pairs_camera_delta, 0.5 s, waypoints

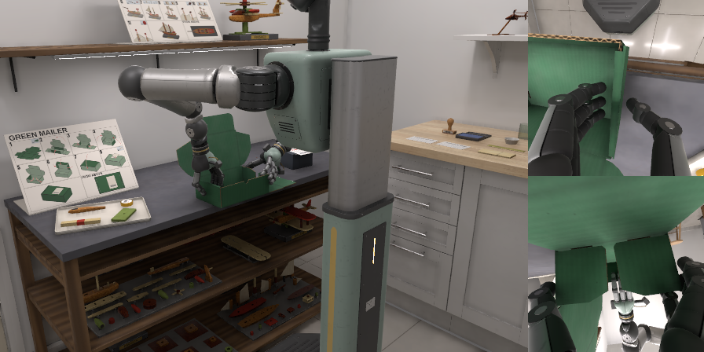R -41 -2 1839, -63 65 -42, 65 14 -74, 126, tips 0 -93 133, 23 88 137, 0 92 134, -23 72 146. L -201 48 1700, 14 90 41, -73 37 -58, 30, tips 0 25 145, 23 -23 146, 0 -23 146, -23 -23 147. Base. Camera 1423, -1 -95 -31

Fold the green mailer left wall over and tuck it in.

R: position x=+0 y=+0 z=+0 thumb thumb_x=+0 thumb_y=+3 thumb_z=+3 index index_x=+0 index_y=+0 index_z=+0 middle middle_x=+0 middle_y=-6 middle_z=+4 ring ring_x=+0 ring_y=+22 ring_z=-12 | L: position x=+0 y=+0 z=+0 grip=-1 thumb thumb_x=+0 thumb_y=+0 thumb_z=+0 index index_x=+0 index_y=+0 index_z=+0 middle middle_x=+0 middle_y=+0 middle_z=+0 ring ring_x=+0 ring_y=-1 ring_z=+0 | base forward=+0 left=+0 turn_left=+0.0
